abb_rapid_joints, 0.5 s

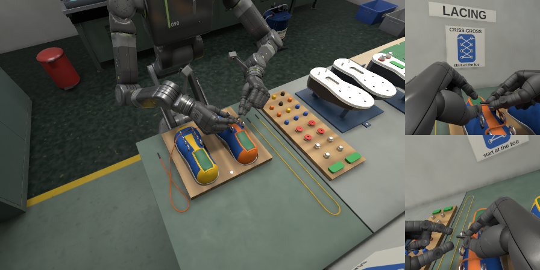R joints 32 19 -19 104 44 -49 55, 579 -56 117, 20 87 -45, 98 -17 10, 0, tips 15 39 124, 16 54 126, 7 44 65, -10 41 59, -22 40 53. L joints 44 30 -52 106 -6 -26 88, 572 -10 128, 45 -73 -51, -77 -4 -63, 2, tips 14 -34 125, 16 -59 126, 6 -44 68, -10 -42 61, -22 -40 55. Torso joints 237. Base. Camera 927 -317 604, -56 24 -80, 45 89 -4
T_ROB_R: MoveAbsJ [31.6,19.2,-19.3,103.8,44.5,-49.4,54.8], vmax, fine, tool0;
T_ROB_R: g_MoveTo 0.0;
T_ROB_R: Set_thumb [15.0,38.8,124.5];
T_ROB_R: Set_index [16.3,54.2,126.3];
T_ROB_R: Set_middle [6.7,43.8,65.4];
T_ROB_R: Set_ring [-10.3,41.2,58.8];
T_ROB_R: Set_little [-21.6,40.1,53.3];
T_ROB_L: MoveAbsJ [43.5,30.1,-52.4,105.7,-5.5,-26.1,87.9], vmax, fine, tool0;
T_ROB_L: g_MoveTo 2.5;
T_ROB_L: Set_thumb [13.8,-34.1,125.1];
T_ROB_L: Set_index [15.5,-59.2,126.2];
T_ROB_L: Set_middle [6.2,-44.0,67.8];
T_ROB_L: Set_ring [-10.2,-41.6,60.5];
T_ROB_L: Set_little [-21.6,-40.1,54.9];
Set_torso [236.8];
Set_base [0.0,0.0,0.0];

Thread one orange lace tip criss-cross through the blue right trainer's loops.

T_ROB_R: MoveAbsJ [39.8,18.6,-25.4,106.2,29.2,-64.9,59.0], vmax, fine, tool0;
T_ROB_R: Set_thumb [16.0,47.3,121.9];
T_ROB_R: Set_index [17.5,46.5,123.5];
T_ROB_R: Set_middle [6.6,43.8,65.3];
T_ROB_R: Set_ring [-10.5,41.4,58.6];
T_ROB_R: Set_little [-20.7,39.8,53.6];
T_ROB_L: MoveAbsJ [45.5,24.3,-54.4,110.6,-13.9,-55.8,83.1], vmax, fine, tool0;
T_ROB_L: g_MoveTo 4.1;
T_ROB_L: Set_thumb [14.4,-32.2,124.7];
T_ROB_L: Set_index [15.4,-61.2,125.9];
T_ROB_L: Set_middle [6.3,-43.2,74.1];
T_ROB_L: Set_ring [-10.1,-41.5,64.6];
T_ROB_L: Set_little [-20.6,-38.6,57.9];
